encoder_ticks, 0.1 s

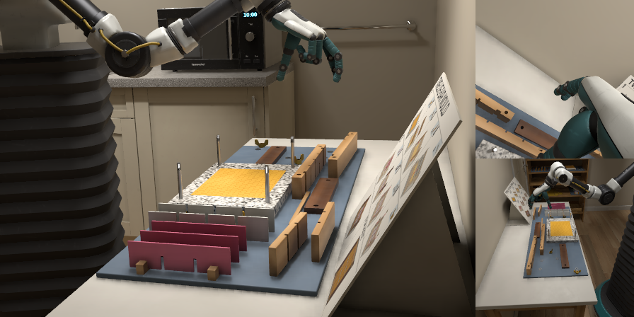R joints 39 11 83 -2 -86 17, 605 -348 238, 0 0 -100, 93 -37 0, 96, tips 15 -12 123, 23 106 124, 6 106 125, -10 40 67, -21 39 60. Torso joints 454. Base. Camera 372 -1613 387, 6 97 -24, 100 -7 -4
2488,2172,2990,2024,1067,2243,96,15,-12,123,23,106,124,6,106,125,-10,40,67,-21,39,60,454,0,0,2048

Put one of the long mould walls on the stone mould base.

2490,2163,2989,2013,1065,2242,96,15,-12,123,23,106,124,5,106,125,-10,40,67,-21,38,61,454,0,0,2048
